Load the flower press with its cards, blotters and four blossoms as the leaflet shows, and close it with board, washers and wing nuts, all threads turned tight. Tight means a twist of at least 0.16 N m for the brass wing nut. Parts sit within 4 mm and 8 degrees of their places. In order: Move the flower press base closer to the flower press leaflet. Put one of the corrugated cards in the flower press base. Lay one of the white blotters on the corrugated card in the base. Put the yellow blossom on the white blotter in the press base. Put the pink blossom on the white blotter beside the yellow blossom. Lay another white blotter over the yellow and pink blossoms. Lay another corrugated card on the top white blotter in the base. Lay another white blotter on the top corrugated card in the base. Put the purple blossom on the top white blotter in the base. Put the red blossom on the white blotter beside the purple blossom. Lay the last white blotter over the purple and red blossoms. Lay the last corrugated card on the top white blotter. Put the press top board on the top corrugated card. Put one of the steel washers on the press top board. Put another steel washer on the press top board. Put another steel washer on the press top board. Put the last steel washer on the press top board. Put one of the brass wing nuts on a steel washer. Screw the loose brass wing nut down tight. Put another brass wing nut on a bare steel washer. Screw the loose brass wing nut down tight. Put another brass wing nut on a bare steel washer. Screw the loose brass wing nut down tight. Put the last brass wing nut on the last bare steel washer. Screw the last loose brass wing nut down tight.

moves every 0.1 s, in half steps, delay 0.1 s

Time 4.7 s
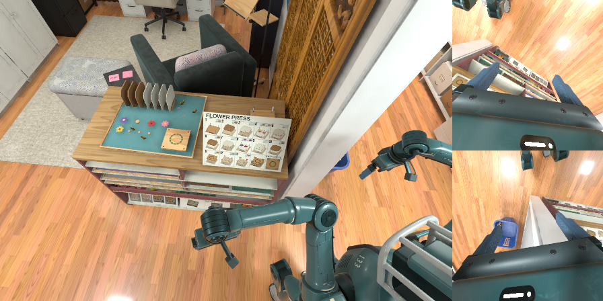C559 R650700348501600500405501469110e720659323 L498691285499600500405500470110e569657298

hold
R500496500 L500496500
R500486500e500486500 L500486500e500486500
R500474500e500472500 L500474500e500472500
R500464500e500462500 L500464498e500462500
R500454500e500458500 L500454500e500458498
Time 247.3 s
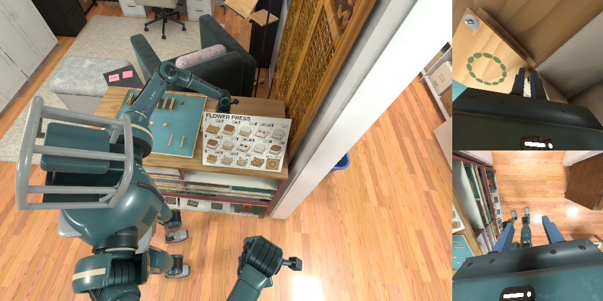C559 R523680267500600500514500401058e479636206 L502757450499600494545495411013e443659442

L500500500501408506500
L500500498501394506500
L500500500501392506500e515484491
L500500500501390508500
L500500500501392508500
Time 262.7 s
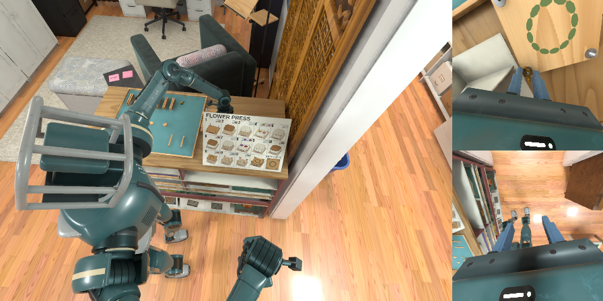C559 R523680267500600500514500401058e479636206 L502757450499600494562505578030e446654439

L498458500500486502500
L495436505502490500500e472462501
L478434523505478493500e449458508
L459444540508464490496
L441462556508458490500
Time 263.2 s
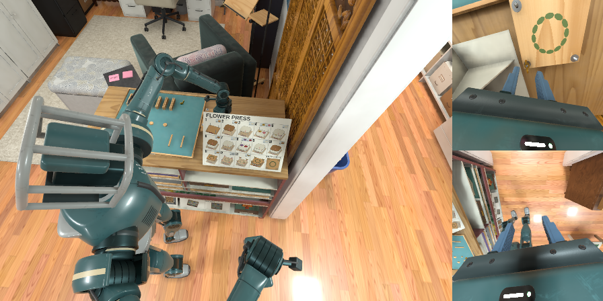C559 R523680267500600500514500401058e479636206 L498744453503600497546501589032e434645441

L429474566506456491500e415486512
L422486570505456493500e423486504
L420492570505460495496e439484499
L418498571504462497500e453486497
L418504571502460500500e462488495
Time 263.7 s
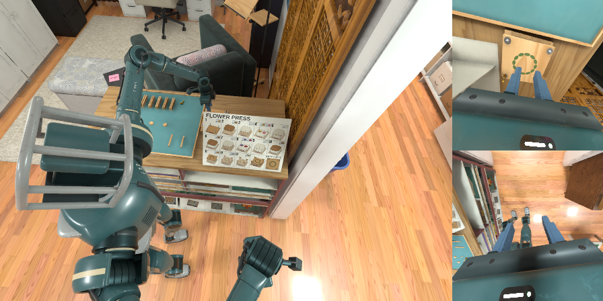C559 R523680267500600500514500401058e479636206 L478738471511599505507494600026e415641442

L418510572502460500500e471496497
L420514572500460500500e478504500
L421520568498460500500
L421528566498460502497
L424538563496456503500
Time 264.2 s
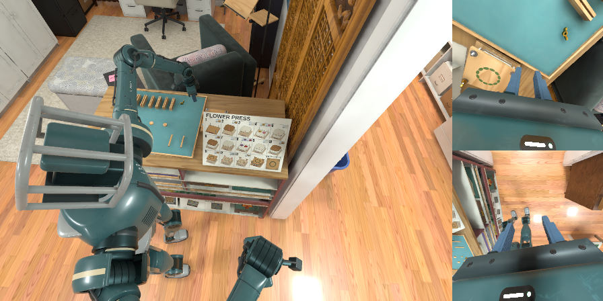C559 R523680267500600500514500401058e479636206 L456742491509599508469495595025e408644443

L428546560493452503500
L436558551491452506500
L449562540491456506500
L464554527493464505500
L479540516495474505500
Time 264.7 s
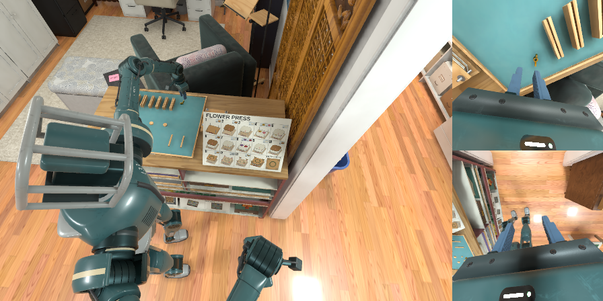C559 R523680267500600500514500401058e479636206 L438757505502600503432500573023e407663447

L489522508496486503500
hold
hold
hold
hold
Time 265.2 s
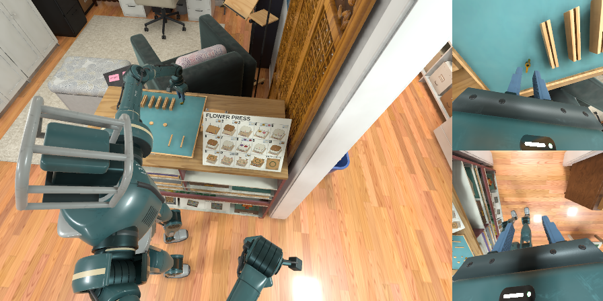C559 R523680267500600500514500401058e479636206 L436761506500600500425500567023e407668447

hold
L498522498500498500500
L497542494500496502500
L497548496
L498538502
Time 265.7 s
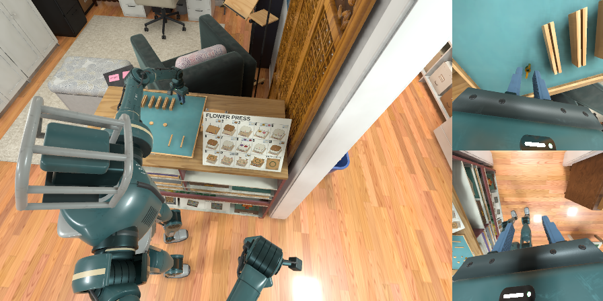C559 R523680267500600500514500401058e479636206 L436768505499600500424499565023e407675447

L500526500
L500514500
hold
hold
hold
L500504500500500500493
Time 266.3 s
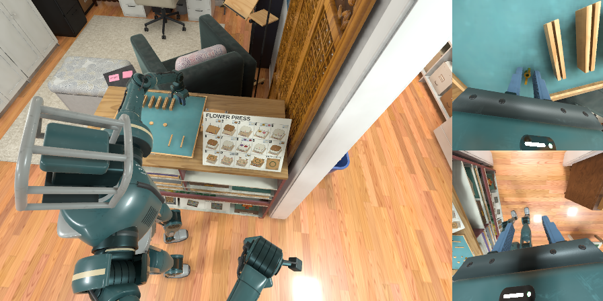C559 R523680267500600500514500401058e479636206 L436771505500600500424499565023e407679447

hold
hold
L498504500500500500494
hold
L498504500500500500495
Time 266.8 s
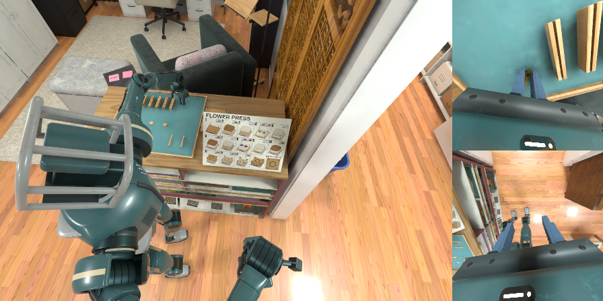C559 R523680267500600500514500401058e479636206 L436771505500600500424500565012e407679447

hold
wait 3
L500474500
L502442498500496500500
L506432497498484500500
L509442492494470499500
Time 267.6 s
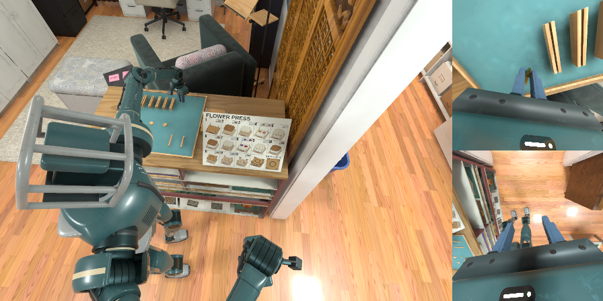C559 R523680267500600500514500401058e479636206 L436762505500600500421500561012e407668447

L513454492492458500500
L519462490490448500500
L524466489488444502500
L528468487488444502500
L534472483489444504500
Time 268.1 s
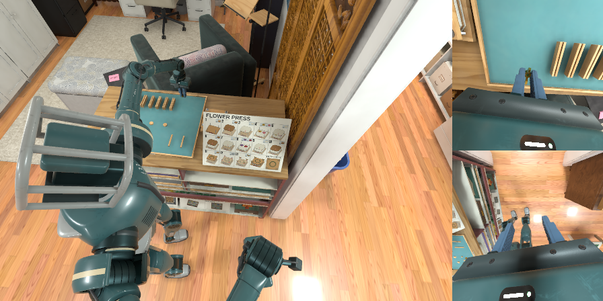C559 R523680267500600500514500401058e479636206 L442751502501600491401503517012e408665447

L539472482489444506500e506514501
L543476480491444506500e500530502
Re498496498 L547476479491444508500e494564499
L553478480494444509500e506580497
L549484481496444511500
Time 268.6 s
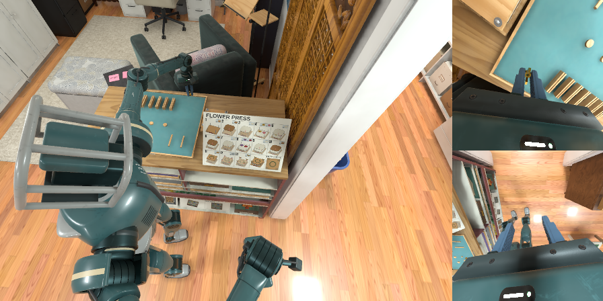C559 R523680267500600500514500401058e479636206 L454744497501599483407495464012e408677447

L561482478498446511500
L565486476500444512500
L569492475504444511500
L569494475508444511500
L567496477512444508500
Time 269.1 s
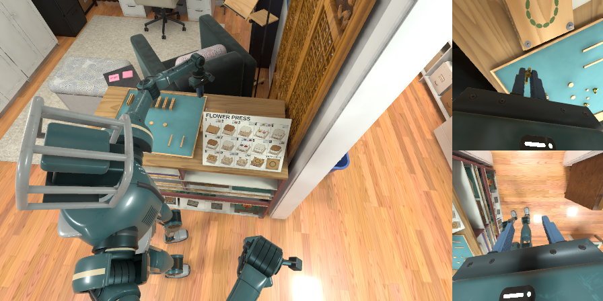C559 R523680267500600500514500401058e479636206 L473740490499599486439488422012e418687446

L565500480513444506500
L565504480515446503500
L567508477516452501500
L578516473514464501500
L586524470508480500500
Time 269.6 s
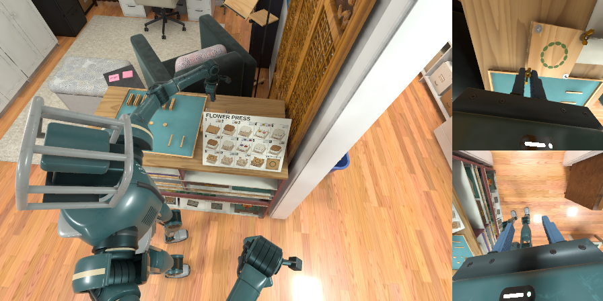C559 R523680267500600500514500401058e479636206 L492742483500600499481499402012e429694443

L576532471
L557536479
L530524488
L509508496
hold
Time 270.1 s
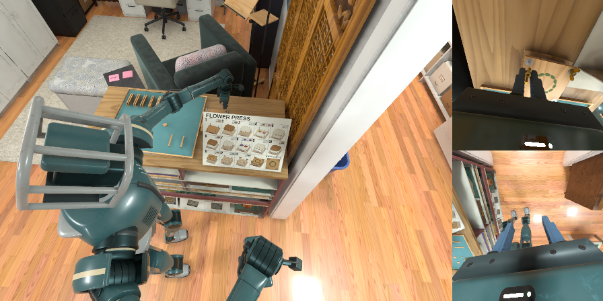C559 R523680267500600500514500401058e479636206 L505749478500600501484501401012e441697438

hold
L504514497
L506528497
L505530495498500500500
L506522497
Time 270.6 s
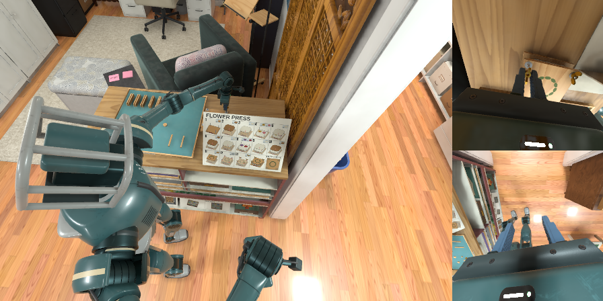C559 R523680267500600500514500401058e479636206 L506753478500600500484500401012e443699437

L504516497500500498500
L500514500
L500512500
L500512500
L500514500
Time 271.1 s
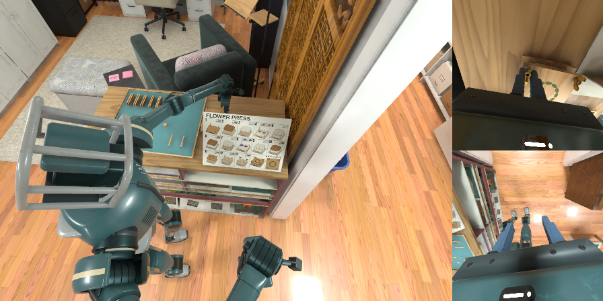C559 R523680267500600500514500401058e479636206 L506757478501600500484500401012e443700436

L500510500
L500506500
hold
hold
L500504500500500500510
L500502500500508500500
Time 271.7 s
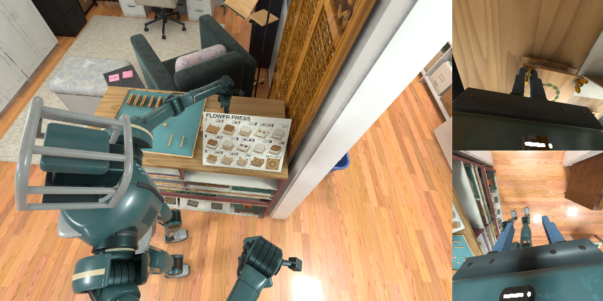C559 R523680267500600500514500401058e479636206 L506758478501600500484500401013e444700436

L502498500500546500500
L502496500500586500500
L500498500500604500500
L498500502500608500493
L500500500500608500500e497486507
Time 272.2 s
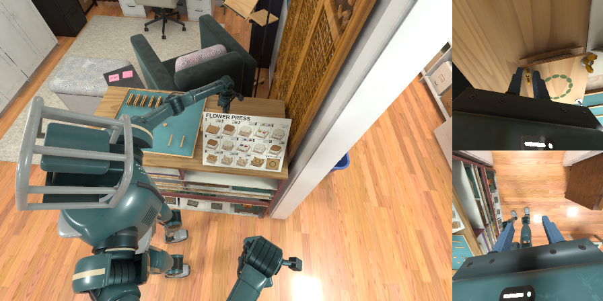C559 R523680267500600500514500401058e479636206 L506758478500600500427500432022e444699436

L500500500500608500493
L500500500500608500500
L500500500500608500500
L500500500500608500500
L500500500500610500500
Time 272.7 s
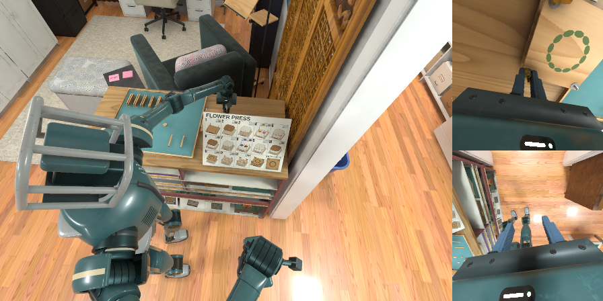C559 R523680267500600500514500401058e479636206 L506758478500600500404500528012e443697437

L500500500500608500500
L500500500500608500503
L500500500500608500500
L500500500500610500500
L500500500500608500497
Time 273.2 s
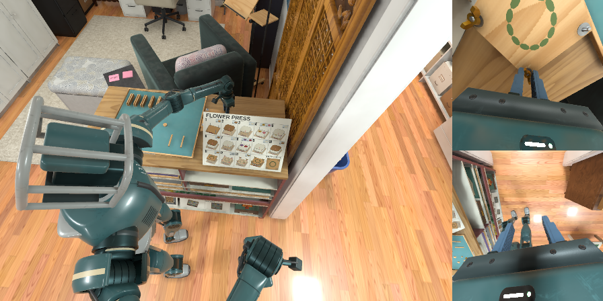C559 R523680267500600500514500401058e479636206 L506758478500600500476500597016e443696437

L500500500500608500500
L500498500500610498500
L500498500500594498527
L500500500502516500500e497494505
L500500500500434500500
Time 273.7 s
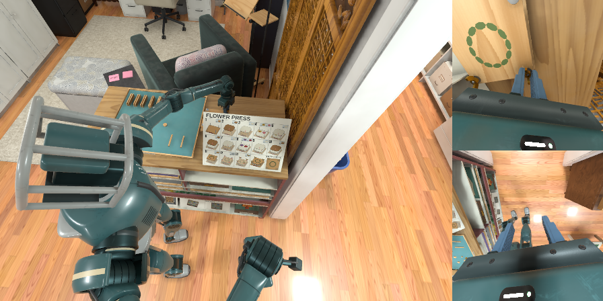C559 R523680267500600500514500401058e479636206 L506758478500600499561500580021e443695438

L500500500500396500500
L500500500500390500500
L500500500500392500500
L498500498498392500500
L500500500498392500500
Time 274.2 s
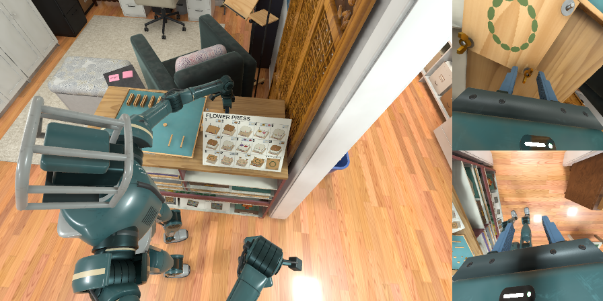C559 R523680267500600500514500401058e479636206 L506758478501600500469500595040e443696438

L500500500500392500500
L500500500500392500500e502500502
L500500500498392500500
L500500500498392500500
L500502498500392500500
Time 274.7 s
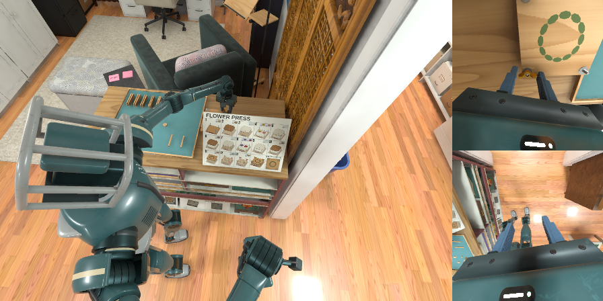C559 R523680267500600500514500401058e479635206 L506758478501600499402501521040e443697437

L500500500500390502500
L500500500500392500493
L500500500500402500500
L500500500500422500493
L500500500500486500500
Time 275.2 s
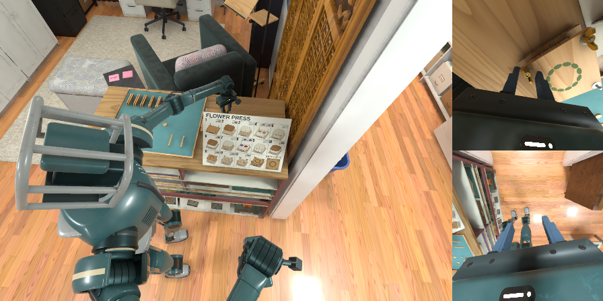C559 R523680267500600500514500401058e479636206 L506758478500600500428500431029e444699436

L500500500500554500493
L500500502500590500500e497488505
L500500500500604500493
L500500500500608500500
L500500500500610500500
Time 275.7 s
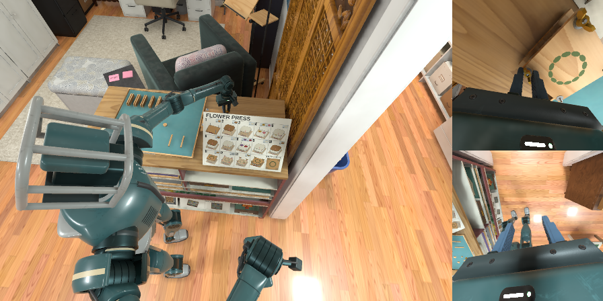C559 R523680267500600500514500401058e479636206 L506758478500600500401500486015e443697437

L500500500500608500497
L500500500500608500500
L500500500500608500500
L500500500500610500500
L500500500500610500500
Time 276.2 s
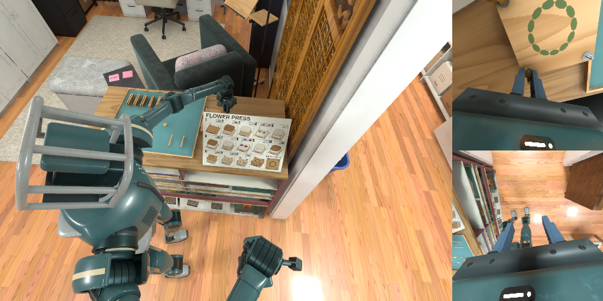C559 R523680267500600500514500401058e479636206 L506758478500600500438500579012e443696437

L500500500500610500500
L500500500500608500503
L500500500500608498500
L500500500500608498500e493490505
L500500500502600500497
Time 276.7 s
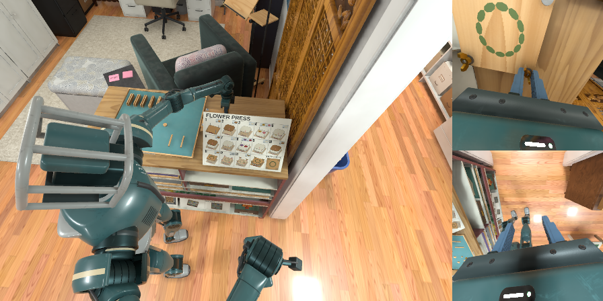C559 R523680267500600500514500401058e479636206 L507758478501600499536500593016e443695438

L500498500502564500500
L500500500500522500500
hold
hold
hold
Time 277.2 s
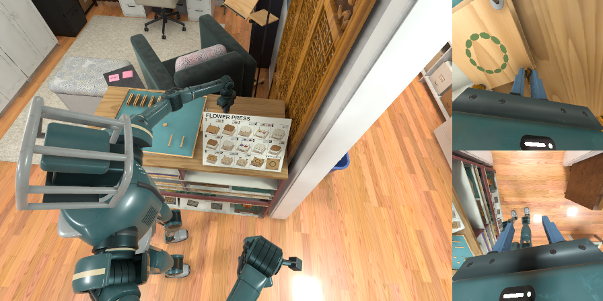C559 R523680267500600500514500401058e479636206 L506758478500600500569500572013e443695438

hold
L500500500500454500527
L500500500500406500500
L500500500500392500500
L500500500500392500500
L498500500498392500500
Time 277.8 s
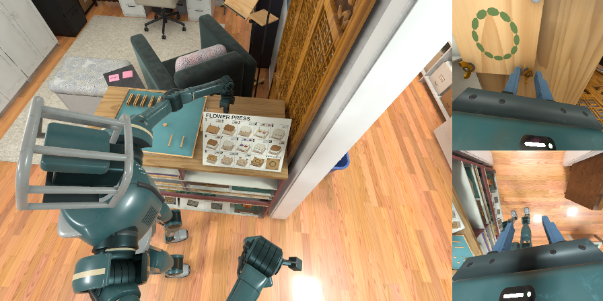C559 R523680267500600500514500401058e479636206 L507758478501600500510500600039e443696438

L500500500498392500500
L500500500500392500500
L500500500500392500500e500498500
L500500500500392500500
L500500500500392500500
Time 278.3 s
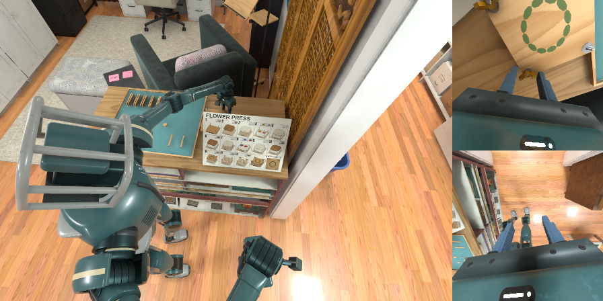C559 R523680267500600500514500401058e479635206 L506758478500600500419500559040e443696437

L500500500498392500500
L500500500498392500500
L500500500500392500500
L500500500500392500493
L500500500500400500500
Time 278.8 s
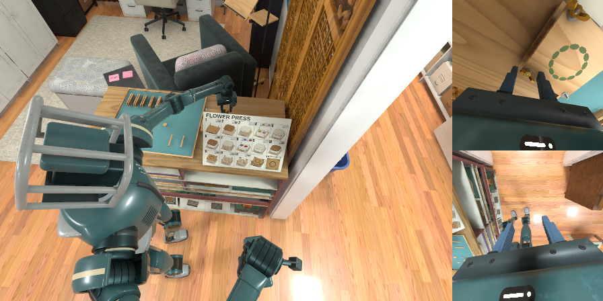C559 R523680267500600500514500401058e479635206 L506758478500600500408500460040e443698436

L500500500500422500500
L500500500500488500493
L500500500500556500500e497490507
L500500500500590500493
L500500500500604500500
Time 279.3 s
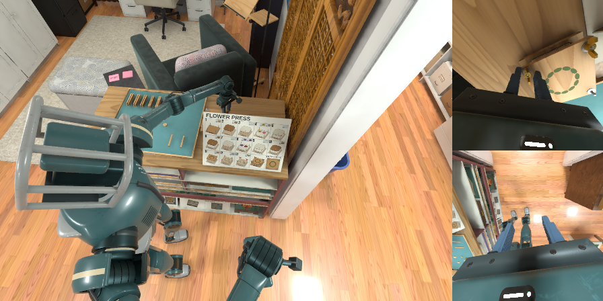C559 R523680267500600500514500401058e479636206 L506758478500600500410500456020e443698437

L500500500500610500493
L500500500500608500500
L500500500500608500500
L500500500500608500500
L500500500500608500500
